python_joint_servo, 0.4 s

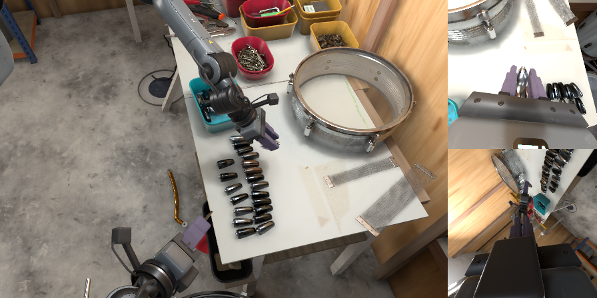R joints 93 50 -127 108 6 15 -172, 505 -57 319, 23 89 -40, -49 -25 -84, 7. L joints 46 51 -78 88 -22 -42 -76, 597 320 112, 63 9 -77, 17 -99 3, 25. Torso joints 663. Base. Camera 613 -285 939, -14 54 -83, 97 25 0
right.servo_j([1.619, 0.868, -2.209, 1.880, 0.109, 0.265, -3.003])
right.gripper.move(0.007)
left.servo_j([0.809, 0.891, -1.356, 1.538, -0.379, -0.729, -1.327])
left.gripper.move(0.025)
torso.move(0.663)
base.move(0.000, 0.000, 0.000)

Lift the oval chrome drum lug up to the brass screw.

right.gripper.move(0.000)
left.servo_j([0.766, 0.728, -1.252, 1.234, -0.507, -0.837, -1.089])
left.gripper.move(0.001)
